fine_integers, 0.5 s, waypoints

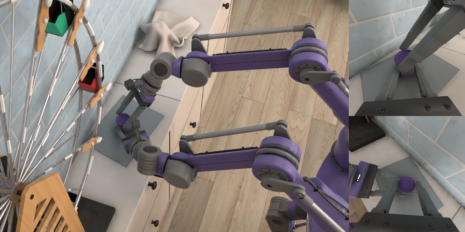R 685 -2 69, 44 44 -78, 71 -70 0, 49. L 683 0 20, 62 -62 -48, -70 -71 0, 39. Camera 279 707 1272, 17 -53 -83, -95 -33 1
68523,-200,6854,-25388,-10569,-8838,4900,68333,-31,1968,22289,-9173,13201,3947

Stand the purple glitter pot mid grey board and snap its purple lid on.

68356,-350,6390,-24744,-10286,-9837,3924,68364,-30,1856,22314,-9163,13162,3361
